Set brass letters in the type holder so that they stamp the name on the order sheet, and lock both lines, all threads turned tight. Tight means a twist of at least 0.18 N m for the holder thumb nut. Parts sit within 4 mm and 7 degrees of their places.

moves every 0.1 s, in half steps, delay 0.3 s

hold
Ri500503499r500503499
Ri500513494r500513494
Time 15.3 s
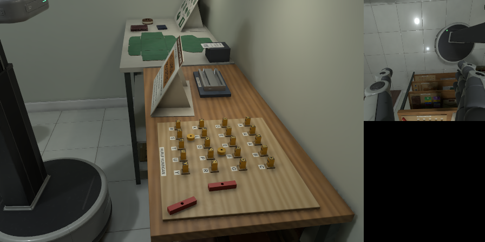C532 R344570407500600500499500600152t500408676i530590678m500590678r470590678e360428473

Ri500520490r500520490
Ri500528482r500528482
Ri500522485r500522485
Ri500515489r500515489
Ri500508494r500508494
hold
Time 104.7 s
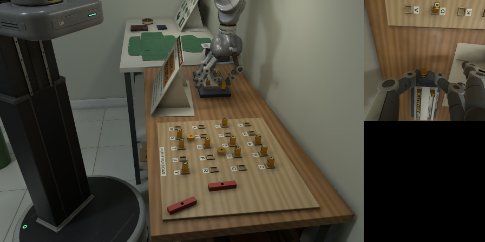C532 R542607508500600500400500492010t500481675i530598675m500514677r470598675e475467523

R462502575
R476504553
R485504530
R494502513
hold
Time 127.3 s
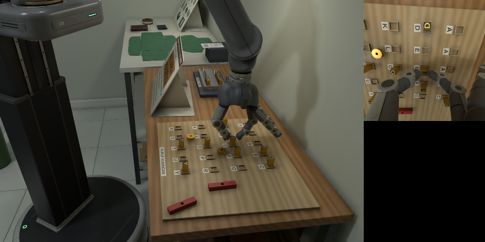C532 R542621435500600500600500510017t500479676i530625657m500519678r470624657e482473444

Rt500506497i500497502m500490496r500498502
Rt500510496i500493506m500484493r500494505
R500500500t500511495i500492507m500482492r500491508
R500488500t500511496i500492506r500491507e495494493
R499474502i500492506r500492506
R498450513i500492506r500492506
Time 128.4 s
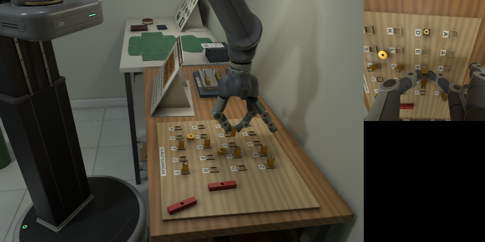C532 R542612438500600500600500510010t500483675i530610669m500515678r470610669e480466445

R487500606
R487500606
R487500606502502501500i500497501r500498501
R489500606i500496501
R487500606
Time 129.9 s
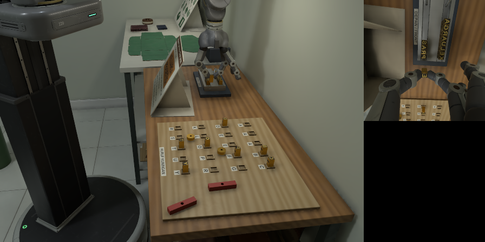C532 R532607525500600500600500508010t500483675i530595675m500515678r470600675e480458498

R496504534
R499504515
hold
hold
R498498499500502500500
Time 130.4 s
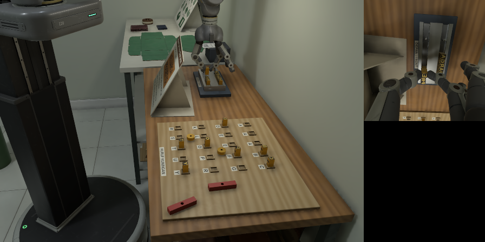C532 R530608544500600500600500508010t500483675i530595675m500515678r470600675e478462510

hold
hold
R499512497502502496500
R497526496501502494500
R496530498
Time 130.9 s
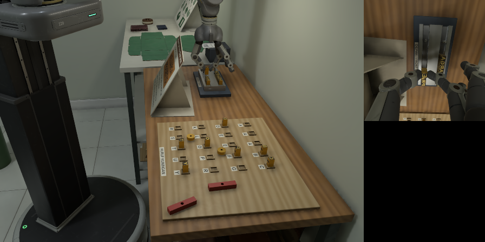C532 R530608544500600500600500508010t500483675i530595675m500515678r470600675e478462511

R498524499
R499522497
R501518498501500498500
R499512497
R500506496
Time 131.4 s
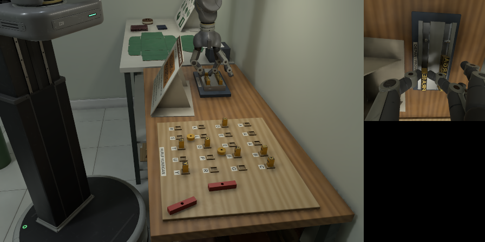C532 R529615544502600500600498507010t500483675i530595675m500515678r470600675e479465512

R500502496
R499502497
R499502497
hold
hold
Rt500505498m500491496
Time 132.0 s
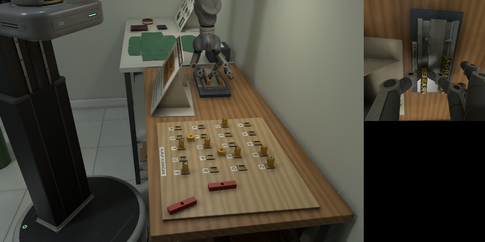C532 R529617544503600501600497507010t500483675i530595675m500516678r470600675e480467513

R499500497t500501500m500499500
R499498497t500498500m500501500
R502494496t500497500m500502500
R500476496t500496500m500503500
R498456490t500493500i500508496m500507500r500507496
R497458456499500502500t500493500i500515492r500514491
R494474419t500495500i500522487r500515490
R494490396i500519488r500514490
R494496392i500515490r500513490
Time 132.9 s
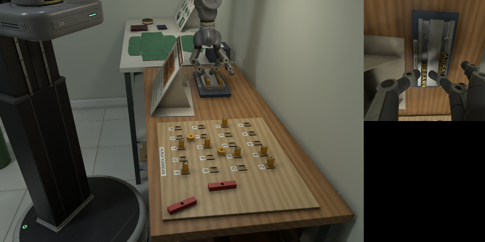C532 R529611541503600500600497507021t500477676i530599674m500521678r470603673e478462511

R492498391i500508493
R491498393499498502500i500504496r500506495
R489500392i500502498
R489500394i500505496
R482500393i500505496r500501499
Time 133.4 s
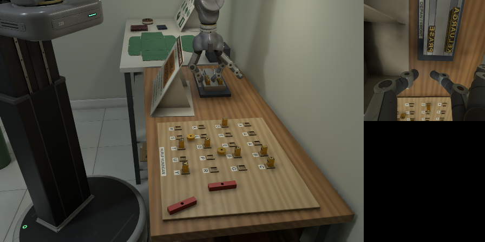C532 R527608513503600500600497507028t500474676i530622660m500525678r470622659e479455495

R480500394i500504496
R474500395499498502500
R469500397
R466500398i500504496
R462500398i500503497
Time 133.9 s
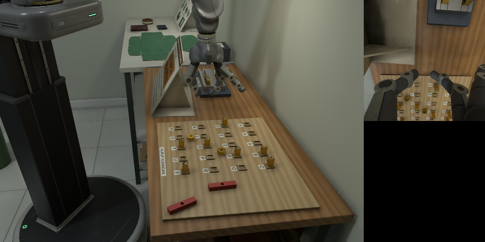C532 R523608483502600500600498508028t500474676i530623658m500525678r470624657e478452476

R458500401
R458500401499500502500
R458500401
R457504402i500503497
R461518413
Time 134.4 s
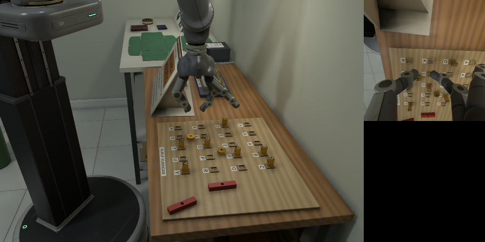C532 R512608455501600500600499509028t500474676i530621661m500525678r470624657e472449457

R469530433499498502500
R484532461i500503497
R495528484
R498514495i500503497
Ri500507494
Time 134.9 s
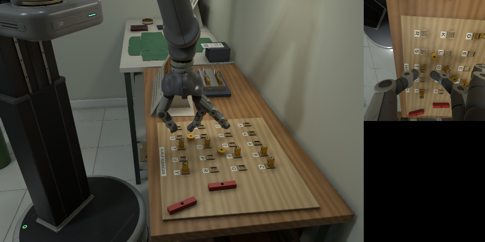C532 R503613433500600500600500510028t500474676i530619662m500525678r470624657e467451440

R500500500500500500500
hold
R502502501t500504500i500503497m500495500
R500512500t500505500m500494500
R499524502
